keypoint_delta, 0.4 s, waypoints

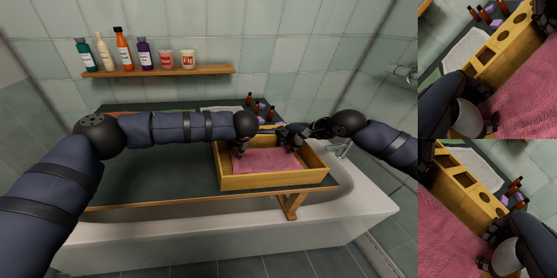R 300 404 456, -4 99 11, -30 -12 95, 26, tips 15 27 124, 21 68 125, 4 67 125, -13 68 122, -28 70 109. L 112 407 428, 0 100 3, -12 3 -99, 30, tips 15 -24 124, 21 -69 125, 4 -69 125, -13 -70 122, -28 -71 109. Base. Head -3 39. Camera 464, 0 63 78, 100 0 0

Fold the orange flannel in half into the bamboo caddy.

R498486500504501496501500504t501498500i500502500m500502500r500502500l500502500 L499487508499501493500501502t500500501i500500500m500500500r500501500l500500500 B500500500 E500500
